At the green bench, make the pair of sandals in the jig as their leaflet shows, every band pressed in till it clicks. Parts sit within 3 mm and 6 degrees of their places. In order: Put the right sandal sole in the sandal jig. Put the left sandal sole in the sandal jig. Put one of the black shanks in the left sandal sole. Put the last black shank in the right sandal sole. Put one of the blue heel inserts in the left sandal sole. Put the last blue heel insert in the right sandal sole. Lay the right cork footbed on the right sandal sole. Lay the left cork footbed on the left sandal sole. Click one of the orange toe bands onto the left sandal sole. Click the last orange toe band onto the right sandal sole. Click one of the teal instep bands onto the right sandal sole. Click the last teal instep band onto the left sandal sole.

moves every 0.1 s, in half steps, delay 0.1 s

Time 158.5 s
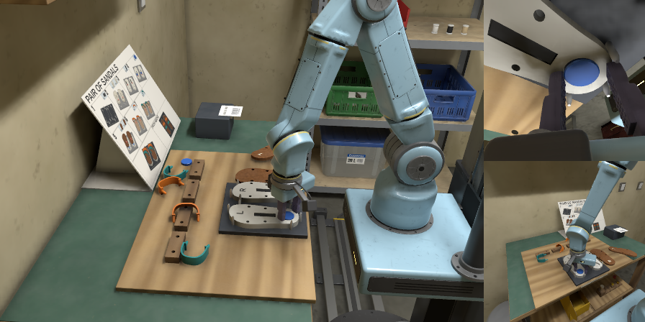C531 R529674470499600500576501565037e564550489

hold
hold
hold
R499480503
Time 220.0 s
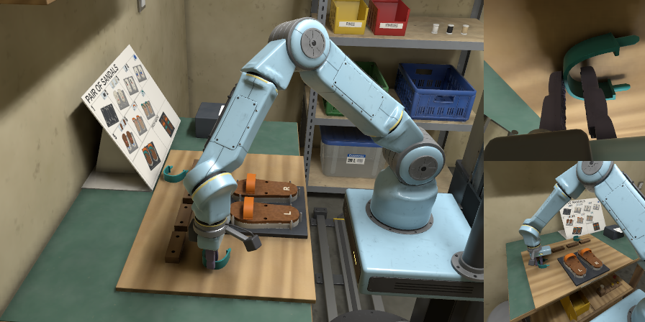C531 R489678435500600500522500597015e532574482

R500500496
R500500496
hold
hold
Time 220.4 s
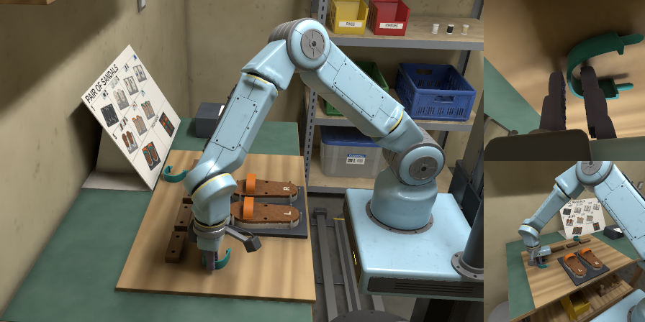C531 R489678435500600500522500597015e532574481

R500478500
R500458500
R500452500503506498500
R497460502508516498540
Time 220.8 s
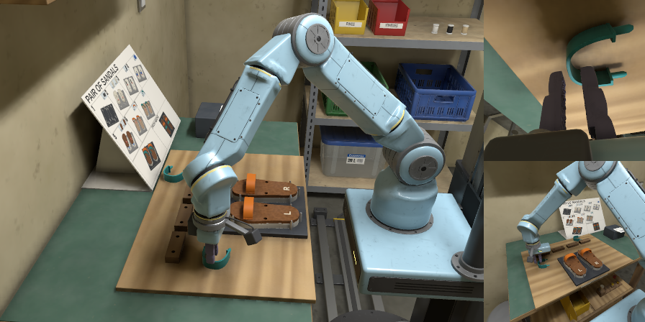C531 R489670435500600502526498597015e535571482

R495476503515534498540
R493490508522552499540
R490498510529562502540
R488500511532568505500e497518445
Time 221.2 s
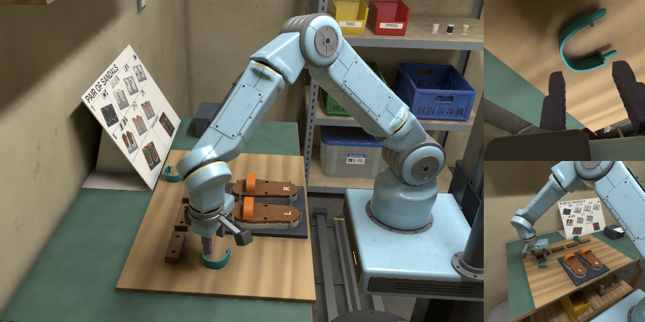C531 R487667437503599516556485582056e537571473

R490500510535572510500e496524443
R488500511537574514500e496528440
R490498510537570518500e498528439
R488498511539568522500e498532439
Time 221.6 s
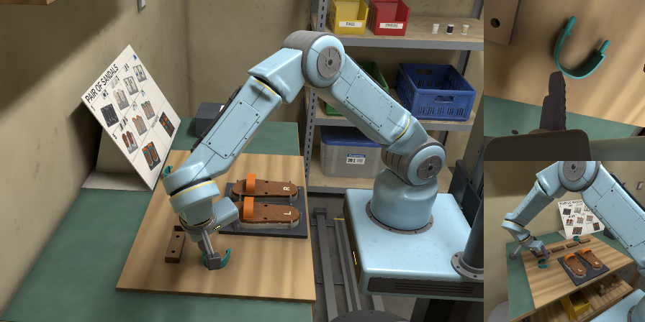C531 R485667439509592539590476535068e536577461

R488498511540564526500e499534441
R489498509539560529500e499536445
R490500508533548527500
R494504506526536522500
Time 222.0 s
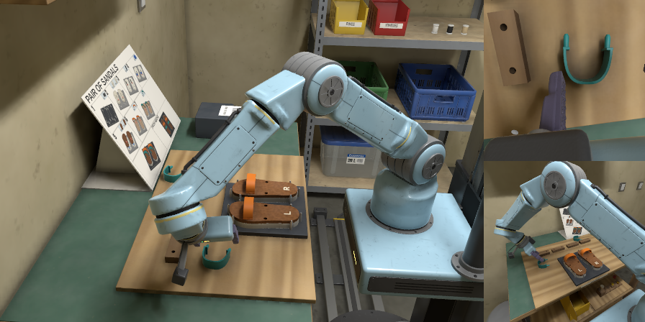C531 R482667441513580558599492488068e535584449

R496512505515522515500
R497520504507510508500
R499516503
hold
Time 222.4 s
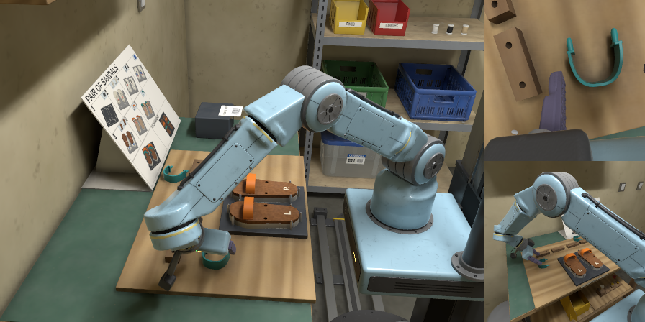C531 R482670442514577563597501477068e535588446

hold
hold
R502514508502500499500
R504530516
R504534516
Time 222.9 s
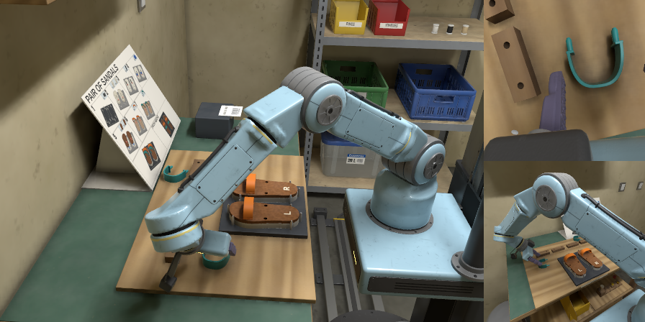C531 R482672443515576563597500477068e534589446

R505528513500500500493
R507522512
R504518511
R503512505
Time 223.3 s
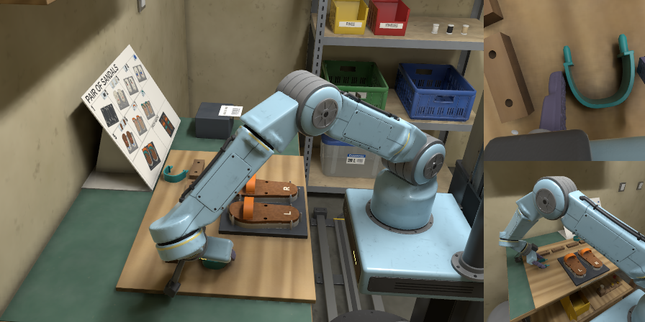C531 R484677446515576563597500477061e533590446

hold
hold
R500498500500500500484
hold
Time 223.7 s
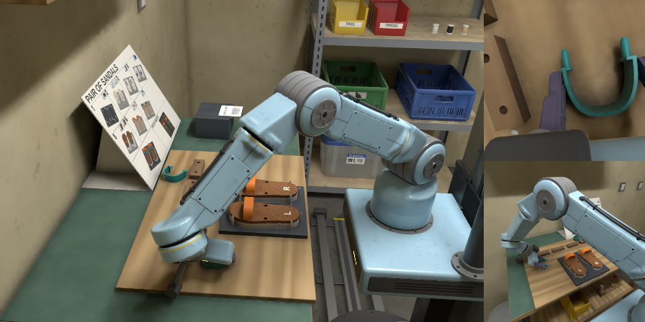C531 R484678446515576563597500477061e533590446

hold
hold
hold
hold
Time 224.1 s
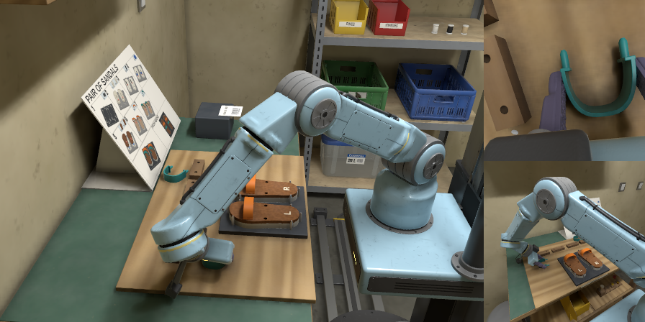C531 R484678446515576563597500477056e533590446

hold
hold
R500480500
R501456502
R506428506497496495500
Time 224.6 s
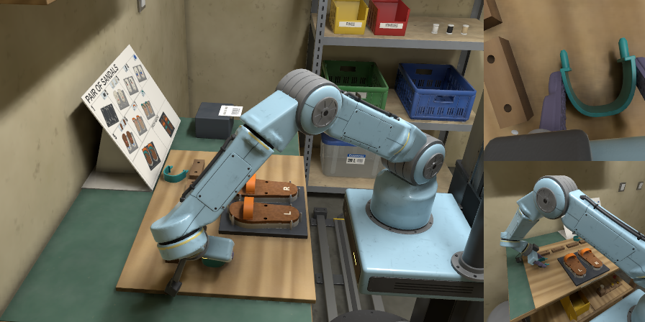C531 R484674446515576563597500477056e534587447

R511418517491490484500
R526428534480480468500
R538452548469470453500
R544474555461462446500
